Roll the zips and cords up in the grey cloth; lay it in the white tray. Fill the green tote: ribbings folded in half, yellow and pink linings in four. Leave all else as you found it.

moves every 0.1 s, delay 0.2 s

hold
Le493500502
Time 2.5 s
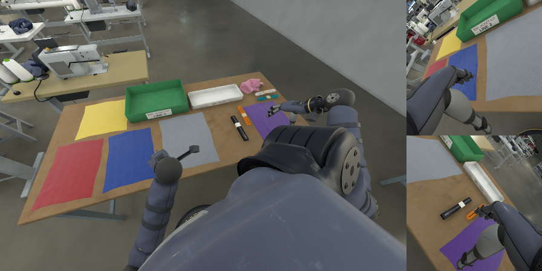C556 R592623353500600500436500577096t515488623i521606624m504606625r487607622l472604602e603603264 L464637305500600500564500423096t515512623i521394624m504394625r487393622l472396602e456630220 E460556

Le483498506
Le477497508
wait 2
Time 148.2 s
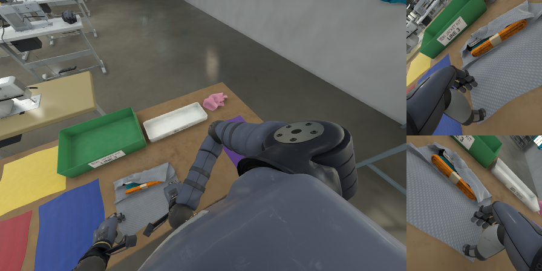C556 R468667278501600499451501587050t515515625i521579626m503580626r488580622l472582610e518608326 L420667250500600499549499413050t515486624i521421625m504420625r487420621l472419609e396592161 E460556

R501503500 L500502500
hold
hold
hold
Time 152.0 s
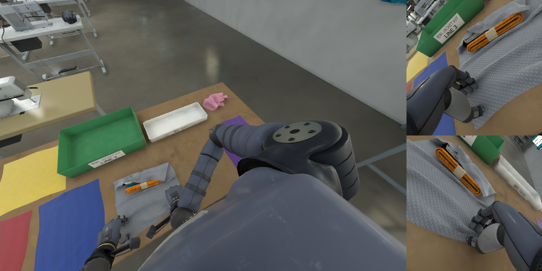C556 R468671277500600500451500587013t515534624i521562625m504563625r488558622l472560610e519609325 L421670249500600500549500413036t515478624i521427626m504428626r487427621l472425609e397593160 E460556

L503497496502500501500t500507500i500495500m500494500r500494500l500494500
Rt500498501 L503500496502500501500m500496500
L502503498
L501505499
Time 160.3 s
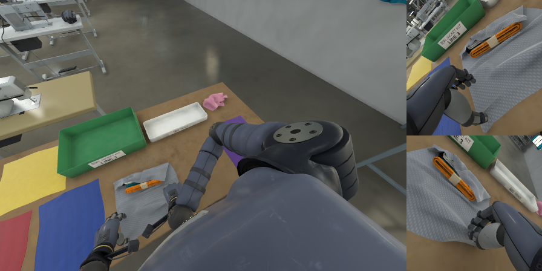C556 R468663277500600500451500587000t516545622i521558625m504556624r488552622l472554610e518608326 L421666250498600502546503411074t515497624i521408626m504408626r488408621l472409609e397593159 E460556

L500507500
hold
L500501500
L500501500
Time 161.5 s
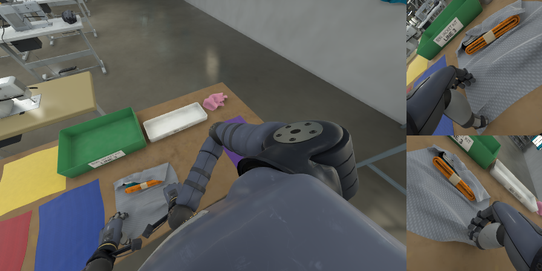C556 R468664277500600500451500587000t516545622i521558625m504556624r488552622l472554610e518608326 L421671250499600502546502411076t515499624i521408625m504408626r488407621l472406608e398594160 E460556

Lt501500501
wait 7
Lt502500500
hold
Lt502500499
L500503499
L500502500
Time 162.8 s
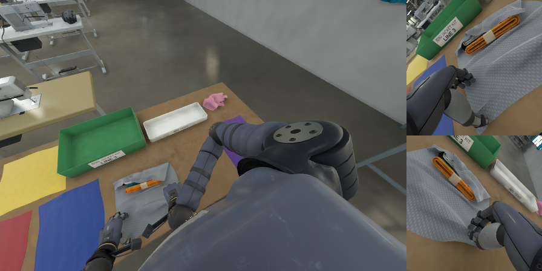C556 R468663277500600500451500587000t516545622i521558625m504556624r488552622l472554610e518608326 L421671250499600502546502411076t515499624i521408625m504408626r488407621l472406608e398594160 E460556

Lt501496500i500502500m500501499r500506500l500505502
L500502500t500491501i500505501m500503500r500507500l500506502
Lt500490501
L500503500t500498501i500501500m500501500r500497500l500498499
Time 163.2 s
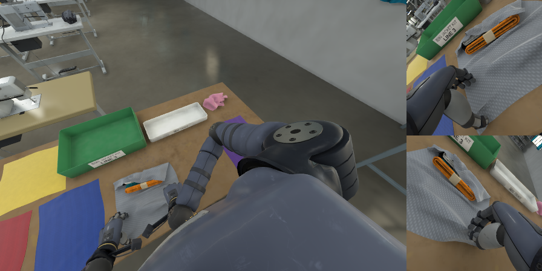C556 R468663277500600500451500587000t516545622i521558625m504556624r488552622l472554610e518608326 L422671250499600502546502411074t515498624i521409625m504409625r488412621l472410609e398594160 E460556

Lt501497500r500501500l500501500
L499503500t501493501i500501500m500501500
L500503499t501500500i500499500m500501500r500503500l500502500
Lt501493500i500502500m500502500r500503500l500502500
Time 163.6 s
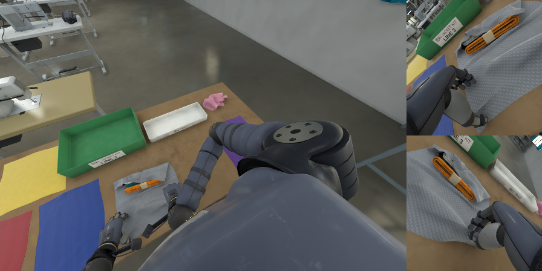C556 R468663277500600500451500587000t516545622i521558625m504556624r488552622l472554610e518608326 L422671250499600502546502411071t514496624i521411626m504410625r488413621l472412609e398595160 E460556

Lt501487500i500505500m500503500r500502500
L499503499t501498500i500500499r500499500l500498500
Lt501495500i500501500r500502500l500502500
L499503500t501501500r500498500l500498500
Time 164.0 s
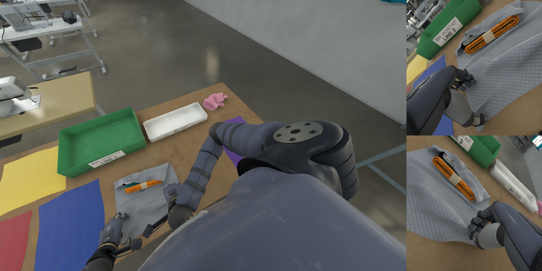C556 R468663277500600500451500587000t516545622i521558625m504556624r488552622l472554610e518608326 L422671250499600501546502411063t514492624i521415626m504413625r488416621l472413609e398594160 E460556

Lt500498500i500502500r500504500l500505500
Lt501493500i500504500m500502500
L500503499t500499500i500499500m500501500r500503500l500503500
Lt501493500i500502500m500502500r500502500l500501500
Lt501497500i500502500m500502500r500499500l500498500
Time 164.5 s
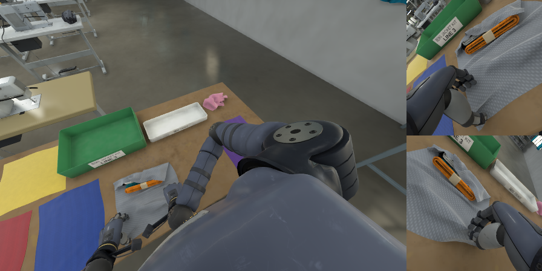C556 R468663277500600500451500587000t516545622i521557625m504556624r488552622l472554610e518608326 L422671250499600502546502411062t514492624i521416625m504414625r488418621l472417609e398594159 E460556

Lt501494500m500501500r500502500l500502500
Lt501487500i500505500m500503500r500502500
L499504500t501484499i500506499m500504499r500503500l500503500
Lt502481498i500508499m500505499r500503500l500502500
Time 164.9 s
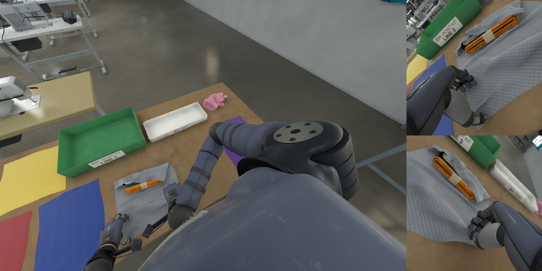C556 R468663277500600500451500587000t516545622i521557625m504556624r488552622l472554610e518608326 L422671250499600502546502411059t514491624i521418625m504416625r488419621l472417609e398594159 E460556

L499503499t501501500i500499500m500502500r500499500l500499500
Lt500505501i500499501m500502501r499500500l501500500
Lt500509502r500499500
L500504498t500503501m500499500r500505500l500505500
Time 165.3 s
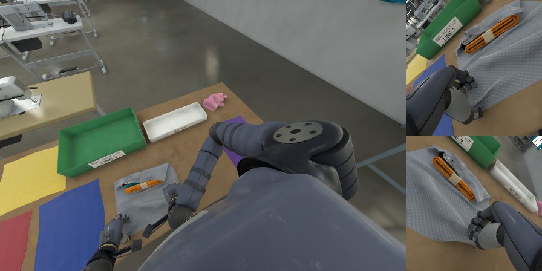C556 R468663277500600500451500587000t516545622i521557625m504556624r488552622l472554610e518608326 L422671250499600502546502411042t515478623i521423625m504420625r488421621l472419609e399594159 E460556

Lt500496500i500503499m500501499r500506500l500506500
R500500500 L501504497t500502501i500502500m500503500r500502500l500501500
Lt500504501
Lt500503501i500502501m500504501r500499500l500499500
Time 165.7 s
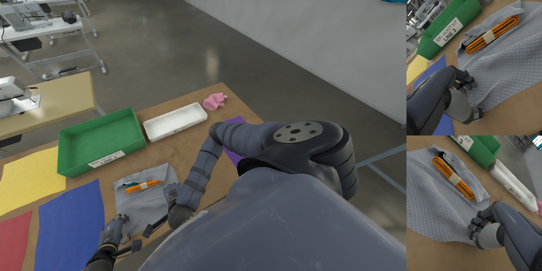C556 R468663277500600500451500587000t516545622i521557625m504556624r488552622l472554610e518608326 L422671250499600502546502411042t515479624i521423625m504421625r487425622l472423609e398594159 E460556

Lt500498500i500503500m500499500r500504500l500505500
Lt501492499i500505499m500501499r500505500
L500503498t501486497i500508498m500503499r500505500l500505500
L499503498t502484497i500508498
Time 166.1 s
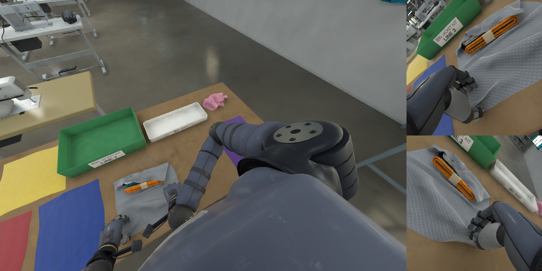C556 R468663277500600500451500587000t516545622i521557625m504556624r488552622l472554610e518608326 L422670249499600502546502411039t515478624i521426626m504424625r487426622l472424609e399594159 E460556

L499503499t501487497i500507499m500504499r500502500l500502500
L500502499m500504500r500503500l500503500
L501503499t500499500r500504500l500504500
Lt499504502i500500501
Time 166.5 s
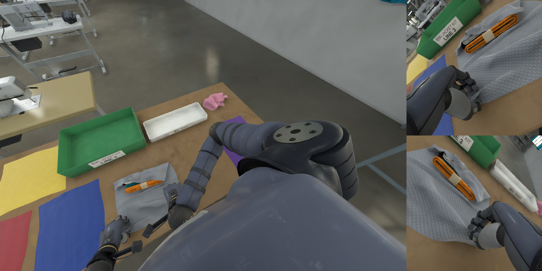C556 R468663277500600500451500587000t516545622i521557625m504556624r488552622l472554610e518608326 L422671249499600502546503411016t516462621i521435624m504428624r487430621l472428609e399594158 E460556

Lt499506503i500499501r500503500l500503500
Lt499506502i500498501r500502500
L500504498r500502500l500502500
Lt500506502
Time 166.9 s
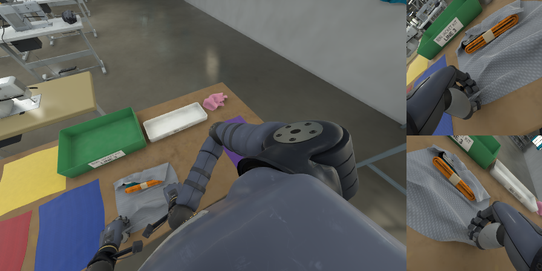C556 R468663277500600500451500587000t516545622i521557625m504556624r488552622l472554610e518608326 L422671249498600503546503411016t516464622i520436624m504430624r487435621l472433610e399594159 E460556

L501504498t500507502i500497501m500501501r500499500l500499500
Lt499509502i501498501m500503501r500498500l500498500
Lt499507502i501497501m500499501r500499500l500499500
R500500500 L501504497t500501501i501500500m500499500r500502500l500502500
Lt500496500i500502500m500500499
Lt500498500
Lm500501500
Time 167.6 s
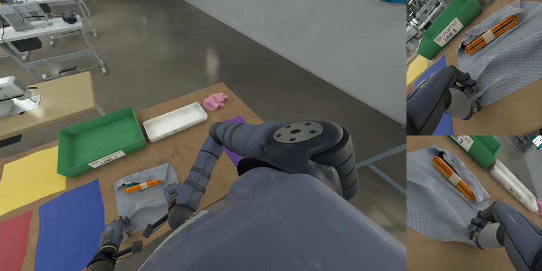C556 R468663277500600500451500587000t516545622i521557625m504556624r488552622l472554610e518608326 L422671249498600503546503411018t515465623i521434625m504430625r487435621l472433610e399594158 E460556

Lt500501501i500501500r500501500l500501500
Lt500503501
Li500499500
Lt500504501r500501500l500501500
hold
hold
Lt500505501
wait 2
Lt500505502
hold
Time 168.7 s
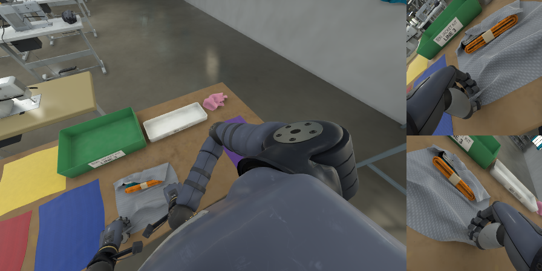C556 R468663277500600500451500587000t516545622i521557625m504556624r488552622l472554610e518608326 L422671249499600503546503411016t515464623i521435625m504431625r487438621l472436610e399594158 E460556

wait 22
L500503499
L499502500t500501500i500501500
L499500501499500500500t501497499i500503499m500502500
Lt501496499i500504499
hold
hold
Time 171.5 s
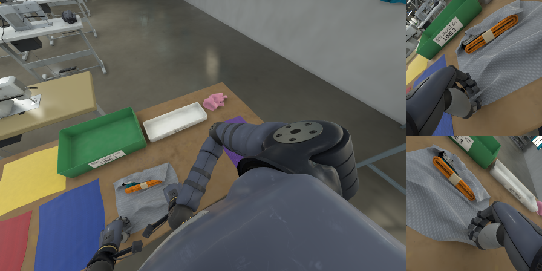C556 R468663277500600500451500587000t516545622i521557625m504556624r488552622l472554610e518608326 L422671249499600502546502411014t516463623i521437624m504432625r487438621l472436610e399594159 E460556

Lt500494498i500503499m500502499r500501500l501501500
L500499500t501491497i500505499m500503499
hold
L500499500m500502500r500501500l500501500
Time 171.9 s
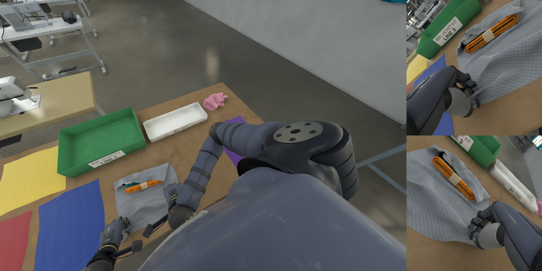C556 R468663277500600500451500587000t516545622i521557625m504556624r488552622l472554610e518608326 L422671249499600502546502411004t516457621i521441623m504435624r487438621l473436610e399594159 E460556

L500499500t500496498i499504499m500502500r500501500l500502500
Lt500495498r500502500
L500499500
Lm500501500
Li500505499
